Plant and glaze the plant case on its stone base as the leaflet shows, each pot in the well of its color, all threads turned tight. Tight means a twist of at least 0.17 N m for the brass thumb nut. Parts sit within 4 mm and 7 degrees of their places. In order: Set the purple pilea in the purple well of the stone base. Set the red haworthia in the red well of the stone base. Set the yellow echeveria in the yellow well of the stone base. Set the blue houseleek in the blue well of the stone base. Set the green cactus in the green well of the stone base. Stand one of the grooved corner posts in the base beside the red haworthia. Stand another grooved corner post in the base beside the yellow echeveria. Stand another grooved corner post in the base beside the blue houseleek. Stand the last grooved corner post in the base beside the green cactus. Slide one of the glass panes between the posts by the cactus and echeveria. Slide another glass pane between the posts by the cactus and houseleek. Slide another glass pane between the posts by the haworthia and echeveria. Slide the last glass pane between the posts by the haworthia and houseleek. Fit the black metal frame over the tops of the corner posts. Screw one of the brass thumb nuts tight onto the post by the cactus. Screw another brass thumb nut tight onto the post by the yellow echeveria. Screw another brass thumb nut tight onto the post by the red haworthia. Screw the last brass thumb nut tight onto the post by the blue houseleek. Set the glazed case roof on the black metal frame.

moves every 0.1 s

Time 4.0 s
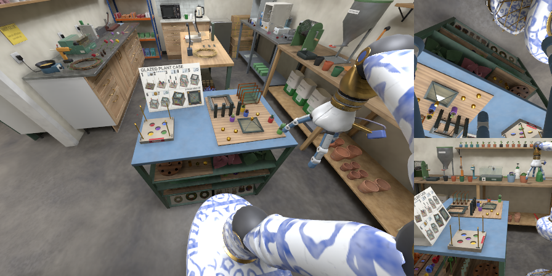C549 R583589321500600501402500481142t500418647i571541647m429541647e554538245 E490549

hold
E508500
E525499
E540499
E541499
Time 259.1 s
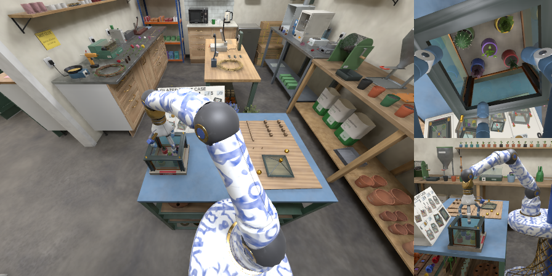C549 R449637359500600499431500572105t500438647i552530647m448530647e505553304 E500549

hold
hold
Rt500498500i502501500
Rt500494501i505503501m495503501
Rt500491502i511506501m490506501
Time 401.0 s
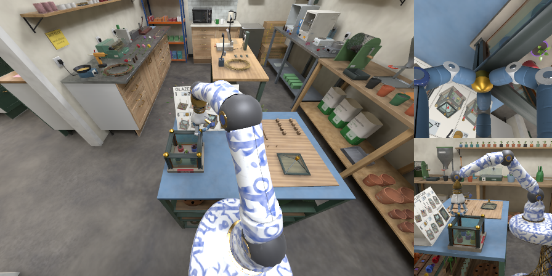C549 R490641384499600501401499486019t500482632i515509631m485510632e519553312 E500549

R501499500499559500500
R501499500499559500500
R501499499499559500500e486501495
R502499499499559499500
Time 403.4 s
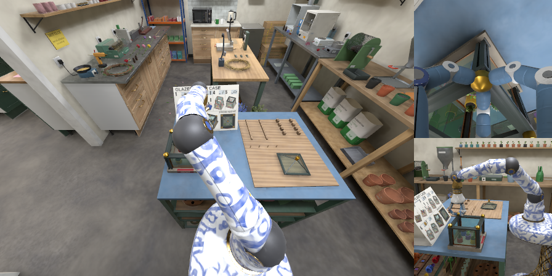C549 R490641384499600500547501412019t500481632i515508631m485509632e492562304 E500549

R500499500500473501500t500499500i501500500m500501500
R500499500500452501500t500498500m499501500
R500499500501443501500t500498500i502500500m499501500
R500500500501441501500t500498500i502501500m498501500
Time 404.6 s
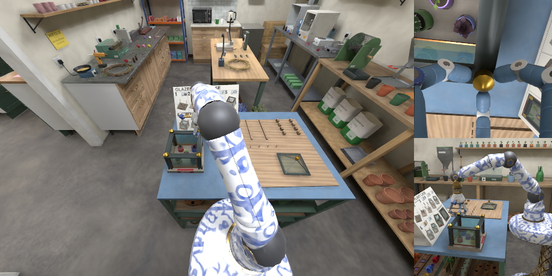C549 R490641384499600501529500596030t500476632i520511632m481511632e508555308 E500549

R501499500500441500500i500501500
R500500500500441500500
R500500500501441500500
R500499500501442501500
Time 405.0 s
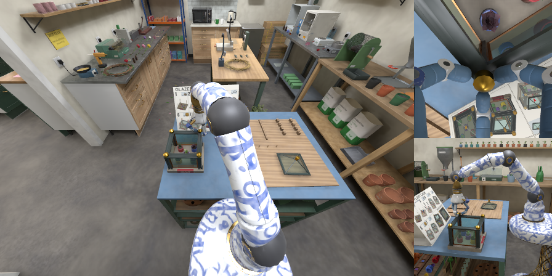C549 R490641384499600500454499589031t500476632i520512632m480511632e513554310 E500549

R500499500500441500500
R500500500500441500500
R500500500500441500500
R500500500501442500500e508500503
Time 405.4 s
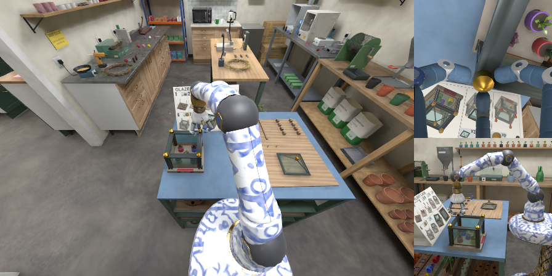C549 R490641384499600500402499521031t500476632i520512632m480511632e518553312 E500549

R500500500501441501500
R500500500500441501500
R501500500500441500500
R501500500501441500500
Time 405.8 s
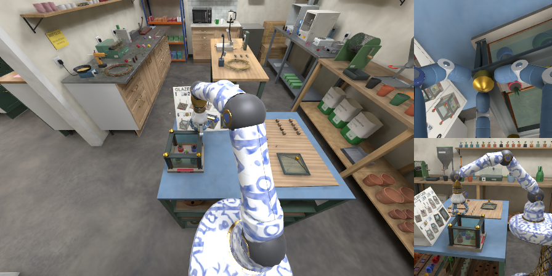C549 R490641385499600500429499429031t500476632i520512632m480511632e522554313 E500549

R500499500501441500500
R500499500501445500500
R500500500500466500500
R500500499500488500500
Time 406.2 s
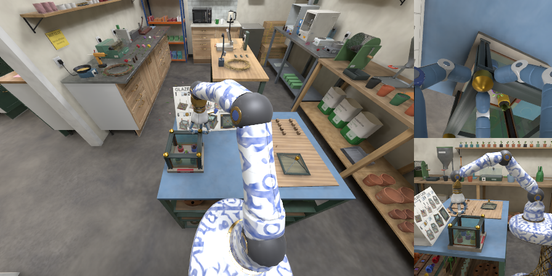C549 R490641385499600500494500400031t500476632i520512632m480511632e527554315 E500549

hold
hold
R500499500500501500500t500503500i498499500m502499500
R500499500500503500500t500505500i496497500m504498500
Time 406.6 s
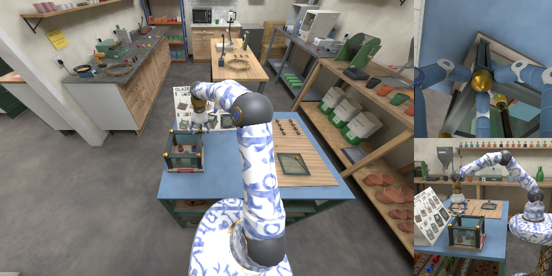C549 R490641384499600500496500400030t500477632i520512632m480511632e527554315 E500549

R500500500500504500500t500505500
R500500500500508500500t500504500i496497500m504498500
R500500500500527500500t500498500i496498500m499500500e492499497
R500500500500548500500t500501499i497499499m502498499
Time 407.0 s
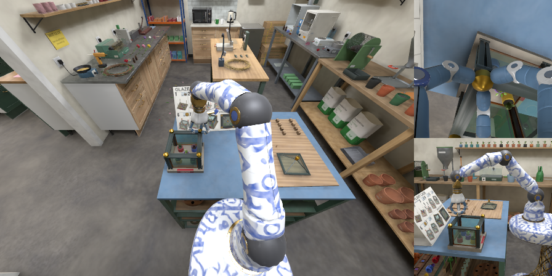C549 R490641384499600500476500403022t500481633i516509633m483510633e525554314 E500549

R500500500499557500500t500506496i491495494m509494494
R500500500499558500500t500512493i485492488m516490488
R501500500499559500500t500512493i483491487m517490487
R501499500500559500500
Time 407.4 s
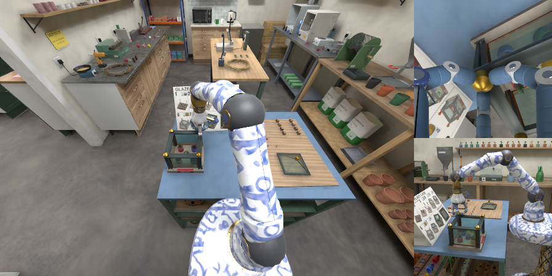C549 R490641384499600500416499445020t500482631i515508632m485510632e521553313 E500549

R501499500500559500500i484492488
R501499500499559500500m516489488
R501499500499559500500e486501496
R501499500499558500500
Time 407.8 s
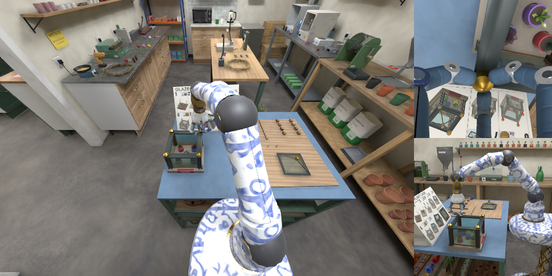C549 R490641384499600501409498540019t500483632i515508632m485510632e516553310 E500549

R501499500499558500500
R501499500499559500500
R502499500499559500500
R502499499499559500500
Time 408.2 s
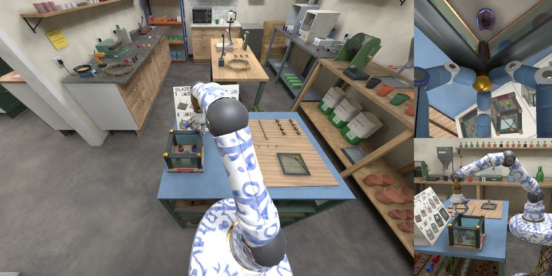C549 R490641385499600500462499592019t500482632i515507632m485510632e511554309 E500549

R502499499499559500500
R502499499499559500500
R502499499499559499500e485504496
R502499499499559499500
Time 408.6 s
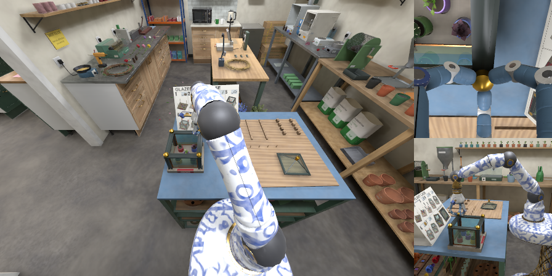C549 R490641385499600500556501583019t500482632i516507632m486510632e506556308 E500549

R501499499500559500500i483494488m514489488
R501500499500559500500
R501500499499559499500
R501499499499558499500
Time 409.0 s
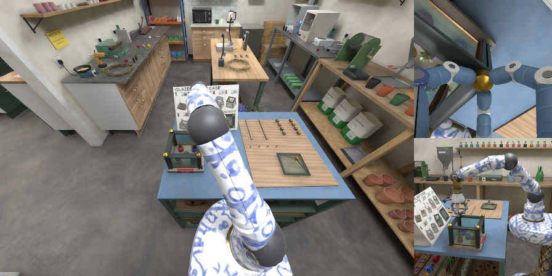C549 R490641385499600500600501510019t500482632i515508632m485510632e501558306 E500549

R502499499500559500500
R501500499500559500500e485507496
R501500499499559499500
R501499499499555499500
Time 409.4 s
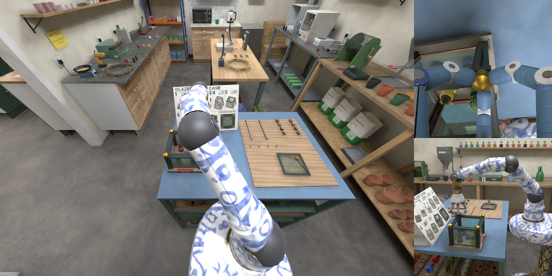C549 R490641385498600500571501430019t500482632i515507632m486510632e495561305 E500549

R501499499499534499500
R501499499500512500500
R500499500500500500500t500511492i482496488m513487488
hold
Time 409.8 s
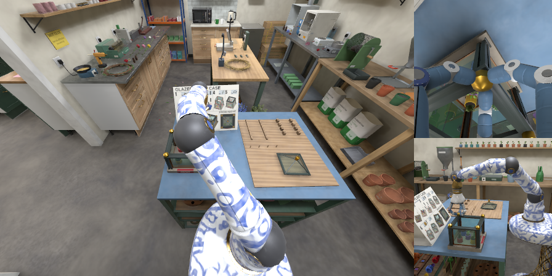C549 R490641385499600500548501412019t500482632i516506632m486511632e493562305 E500549

hold
hold
Ri482497489m513486488
Rt500510493i485495490m513489490
R500500499500498500500t500505497i492499496m506494496
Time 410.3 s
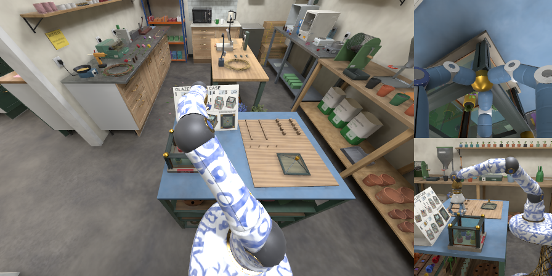C549 R490641385499600500549501413019t500482632i516506632m486511632e493562305 E500549

R500500499500496500500t500499500i499500500m501500500
R499501498500482500500i501501500m499501500
R499501498501464501500t500498500i501501500m499501500
R499501498501454501500t500498500i501501500m498501500
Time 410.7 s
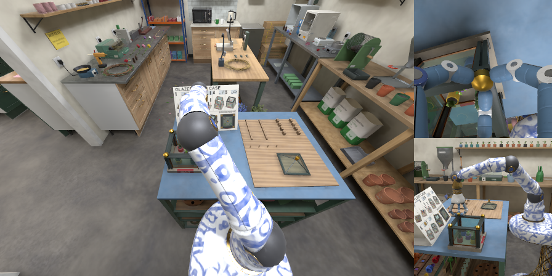C549 R490642384498600500577502436024t500479632i518507632m485512632e495560305 E500549

R499500499501452500500t500497500i502501500m497502500
R500499500501452500500t500497499i502501499
R499500500500451500500t500498500i502500499
R500500500500451501500
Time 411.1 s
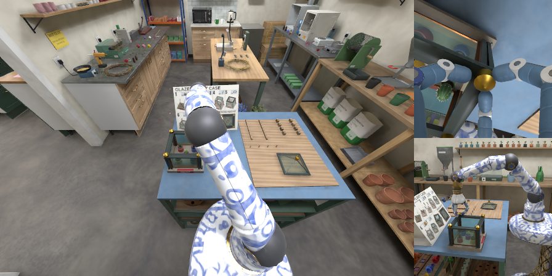C549 R489642384499600500600501504030t500476632i520509632m483514632e500558306 E500549

R500499500501452501500t500501500
R500499500501466500500t500501500i500499499
R500499500500485500500i500500499m499500500
Ri500501500
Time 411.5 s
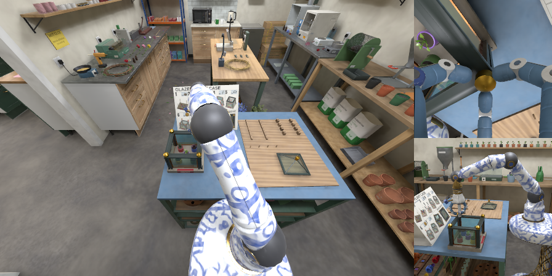C549 R490642384499600500590501543029t500477632i521509631m482514632e503556307 E500549

Ri500501501
Ri500501501m499499500
Ri500502501
R500500500500501500500t500504501i496500501m502496501
R501500500500502500500t500505501i495499501
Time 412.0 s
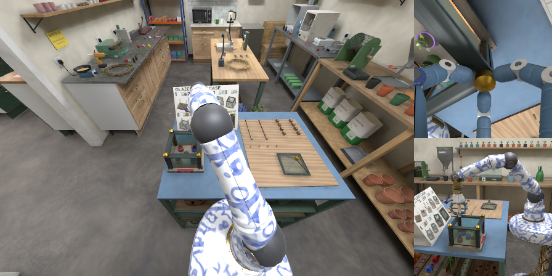C549 R489642384499600500591501542027t500479632i519510633m482512633e503556307 E500549

R501500501500503500500m503497500
R501499501500504500500t500504500i499500500m504497500
R501499500500504500500t500499500m505497500e496502499
R501500500500504500500t500500499i497499498m501499499
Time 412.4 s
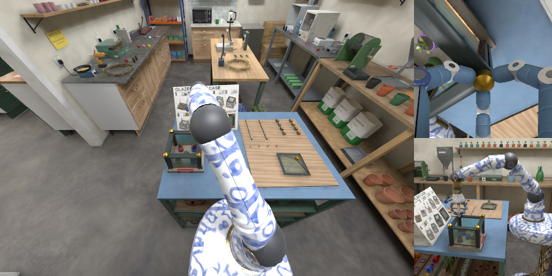C549 R490641384499600500593501537022t500481633i518510633m485509634e502556307 E500549

R500500500500505500500t500505496i489495494m507496494
R500500500500510500500t500510493i485492490m511493490
R500499500500516500500i486493491
R500498500500519500500t500508495m510494493
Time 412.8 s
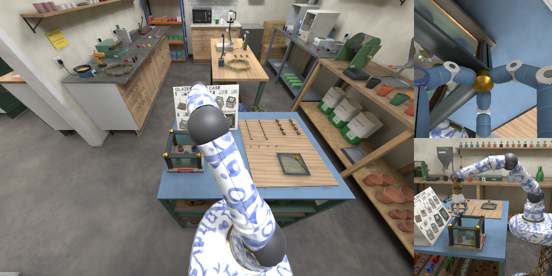C549 R490642384499600500598501520019t500482632i517507632m486509632e501557306 E500549

R500498500500519500500t500509495i486494491m511492492
R500498500500518500500t500511493i484493489m512490490
R500498500500518500500t500512492i482493488m513488488
R500498500500519500500i481494488
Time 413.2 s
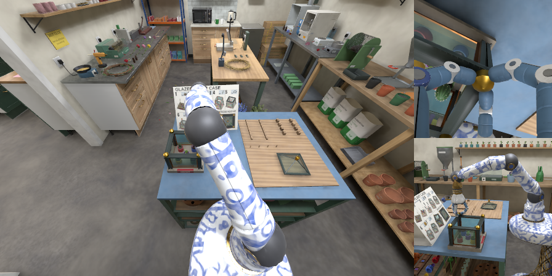C549 R490642384499600501600501493020t500482632i517506632m488512632e500558306 E500549

R500498501500518500500m512486489
R500498501500513500500i480495488
R500498500500508500500i480496488m511484488
R500499500500507500500
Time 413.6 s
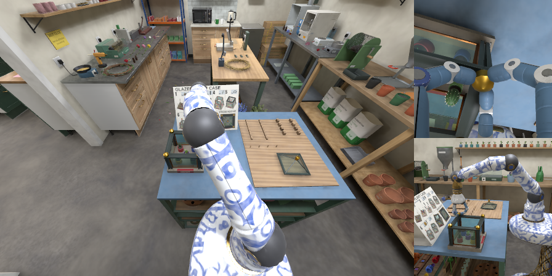C549 R490642384499600501597501476019t500482632i517505632m488512632e498558306 E500549

R500500500500498500500
hold
Ri480497487m511483487
hold
hold
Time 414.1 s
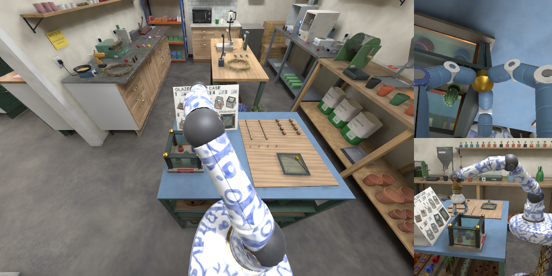C549 R490642385499600501598501479019t500482632i516505632m487512632e499558306 E500549

R500500500500508500500
R500499500500516500500i480498487m511482487
R500499500500519500500
R500500500500494500500
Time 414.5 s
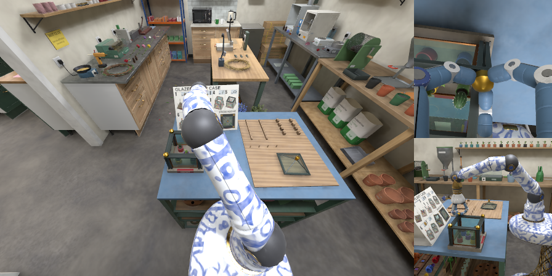C549 R490642385499600501593501464019t500482632i517505632m487511632e498559306 E500549

R500500500500487500500m510481487
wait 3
R500499499t500508495i489497493m509492493
Rt500501499i498500499m502498499
R500498499t500499500i501500500m499500500
Rt500498500i501501500m498500500
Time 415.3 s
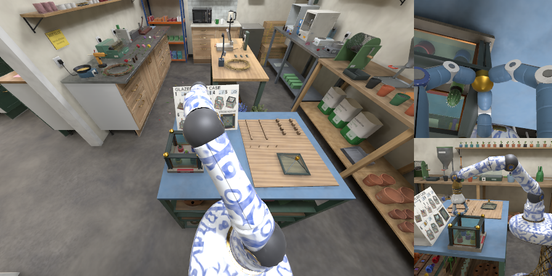C549 R490642385499600500597501474021t500481633i517507633m486511632e498558306 E500549

R500498500t500498500i501501500m497500500
R500497500t500498500i501502500m497501500
R501491500t500496499i503504499m495502500
R503484499500501500500t500497500i503505499
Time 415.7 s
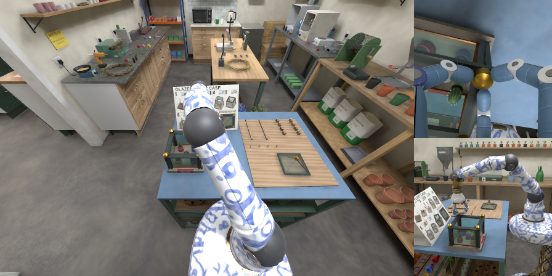C549 R490640385499600500596501473027t500478633i519509633m482512632e499558305 E500549

R511482497500503500500i502503500m497501500
R522485494500504500500m499500500
R536491491500506500500
R545497488500509500500
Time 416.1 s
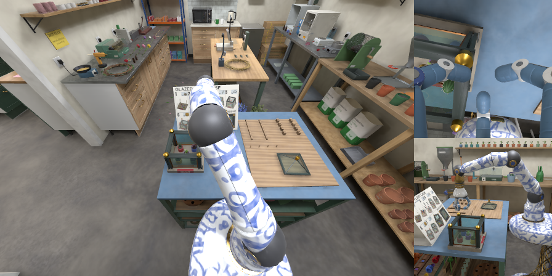C549 R499634382498600501595502467032t500476633i521512633m479512632e503553302 E500549

R549502487499510500500
R550504487499510499500
R550504487500511499500
R550504487500512499500
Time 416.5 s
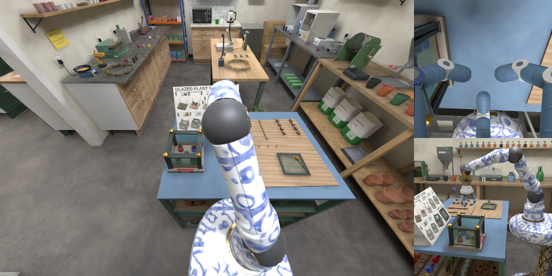C549 R518635378499600501589502455032t500476633i521512633m479512632e511548299 E500549

R549504487499512500500e511496500
R550504487499513500500
R550504487500513499500
R550504487500513499500
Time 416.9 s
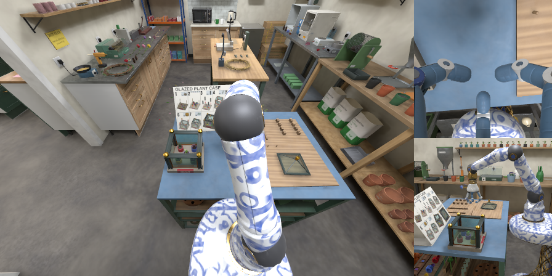C549 R543637372499600501578502437032t500476633i521512633m479512632e516546300 E500549

R549504487499513499500
R550504488499514499500
R550504488500514499500
R550504487500514500500
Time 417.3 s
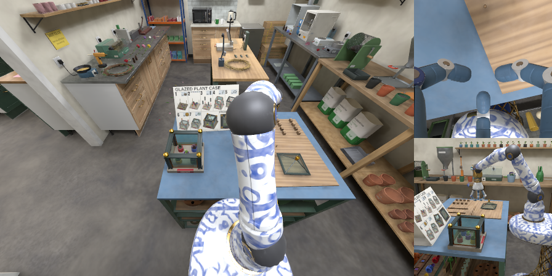C549 R564639366499600500563501423032t500476633i521512633m479512632e523546303 E500549

R550505487500513500500
R549505488500513499500
R549504488500512499500
R550504487500512499500
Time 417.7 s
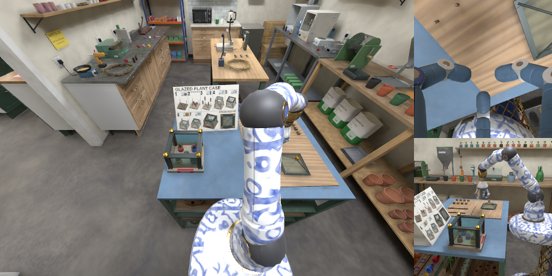C549 R586641361499600500547501412032t500476633i521512633m479512632e531549309 E500549

R550504487500511499500
R550504487500511499500
R549504488500510500500
R548505488500509500500
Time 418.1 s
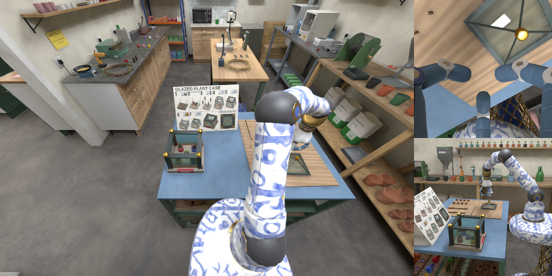C549 R608643356499600500532500405032t500476633i521512633m479512632e543553315 E500549

R540507490500507499500
R530509492500506499500
R517510496
R508511498
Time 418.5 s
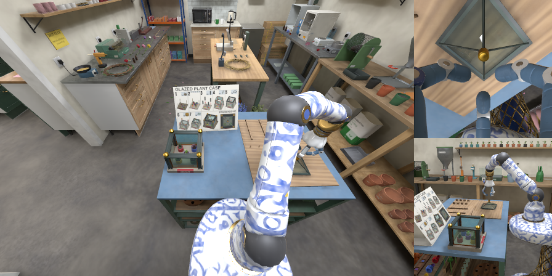C549 R621646352499600500524500403032t500476633i521512633m479512632e552558319 E500549

R501507500
R500502500501501499500
R500500500
R500500500500500500500
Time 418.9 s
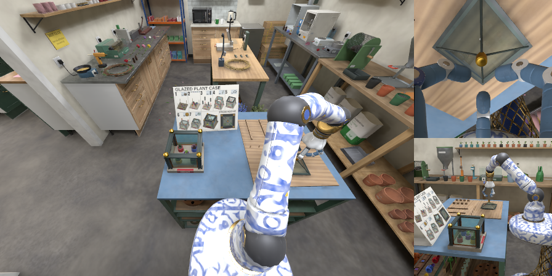C549 R622648352500600501523501403032t500476633i521512633m479512632e552559320 E500549

hold
hold
R501507501
R502515503
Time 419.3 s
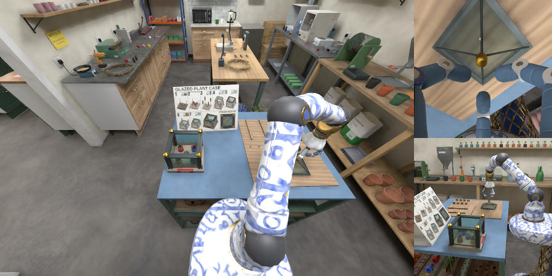C549 R622649353500600500523500403032t500476633i521512633m479512632e553560321 E500549

R502522503e503512510
R501525501
R500521500
R500514500
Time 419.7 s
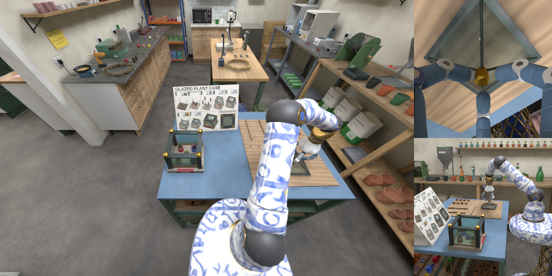C549 R623659353500600500523500403032t500476633i521512633m479512632e554564324 E500549

R500507500
hold
hold
hold
Rt500506500i495498500m504497500
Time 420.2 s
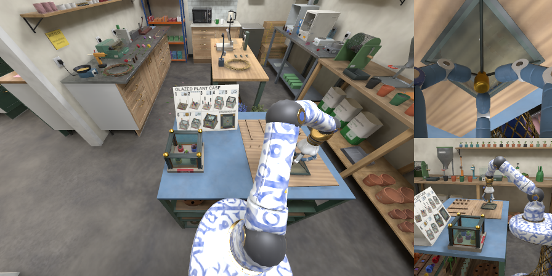C549 R623661353500600500523500403032t500476633i521512633m479512632e554565324 E500549

hold
Ri495498500
Rt500504500i495497500m504498500
Rt500503500i496497500m504498500
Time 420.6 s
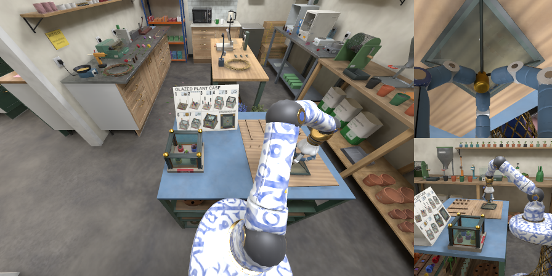C549 R623661353500600500523500403021t500482633i516509633m483510632e554565324 E500549

Rt500503500i495497500m504498500
Rt500499500i495497500m504497500
Ri498499499m502499500
Rt500504497i495497496m504497497
Rt500508495i491495492m509495493
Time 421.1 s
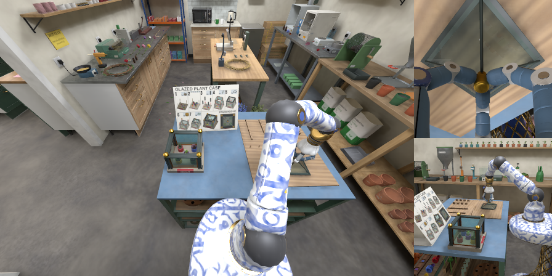C549 R623661353500600500523500403015t500483633i512507633m487507633e554565324 E500549

Rt500511493i487493489m513493489
Rt500509494m513493490
R500496500i488493491m512493491
R500490500t500508495
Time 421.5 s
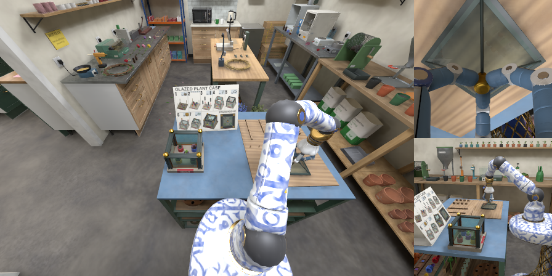C549 R623661353500600500523500403012t500485631i511506631m487507631e554565324 E500549

R496483500500498500500
R490476500500496500500
R478473502500493500500
R464475503500491500500
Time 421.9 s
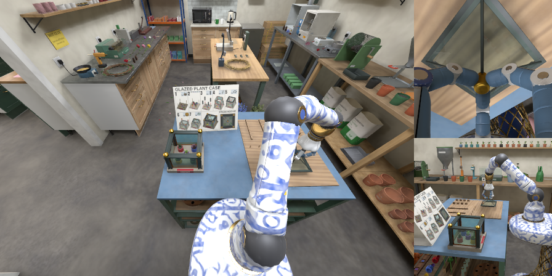C549 R618652354500600501529500404012t500485632i511506631m487507631e549559320 E500549

R454479504500489500500
R450482504500487500500
R449484504499485501500
R449486504499485501500
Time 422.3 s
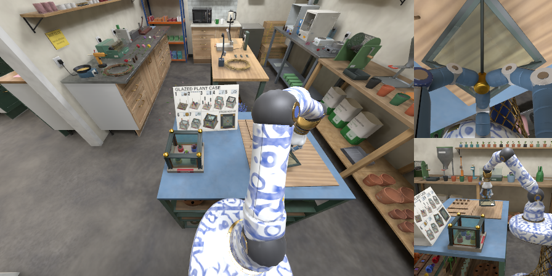C549 R600645355500600501544501410012t500485632i511506631m487507631e537549310 E500549

R449486504500484501500e475485476
R448485504500483501500e478486475
R449485504499483500500e484487474
R450486504499483500500
